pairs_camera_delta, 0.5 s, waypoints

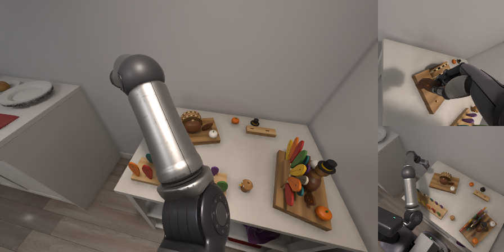R -168 -88 701, 1 71 71, 90 -31 30, 1, tips 13 33 105, 20 46 105, 5 46 106, -9 36 47. Base. Head -78 45. Camera 1455, 0 -71 -71

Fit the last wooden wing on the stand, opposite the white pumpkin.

position x=+34 y=+16 z=+1 rotation rx=+0.0 ry=+25.8 rz=+25.7 grip=-1 thumb thumb_x=+2 thumb_y=+17 thumb_z=-7 index index_x=-2 index_y=-9 index_z=-4 middle middle_x=-1 middle_y=-7 middle_z=-4 ring ring_x=+0 ring_y=+0 ring_z=+0 | base forward=+0 left=+0 turn_left=+0.0
